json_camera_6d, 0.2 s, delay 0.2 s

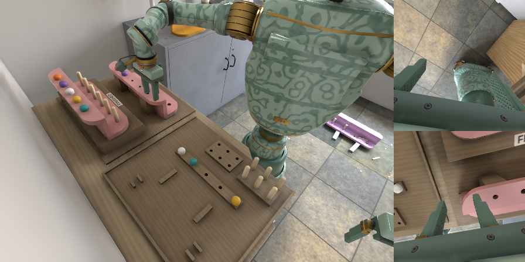R -168 -139 754, -5 67 74, -70 -55 46, 46. L 428 281 484, -5 68 74, -91 -34 25, 110. Base. Camera 638, 5 -68 -74
{"right": {"position": [-0.168, -0.139, 0.754], "rotation": [-0.717, 0.491, -0.494, -0.695, -0.554, 0.458], "gripper": 0.046}, "left": {"position": [0.428, 0.281, 0.484], "rotation": [-0.417, 0.657, -0.628, -0.908, -0.336, 0.252], "gripper": 0.110}, "base": [0.000, 0.000, 0.000]}

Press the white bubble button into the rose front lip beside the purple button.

{"right": {"position": [-0.106, -0.073, 0.704], "rotation": [-0.717, 0.491, -0.496, -0.696, -0.548, 0.464], "gripper": 0.046}, "left": {"position": [0.428, 0.281, 0.484], "rotation": [-0.418, 0.657, -0.628, -0.907, -0.337, 0.251], "gripper": 0.110}, "base": [0.000, 0.000, 0.000]}
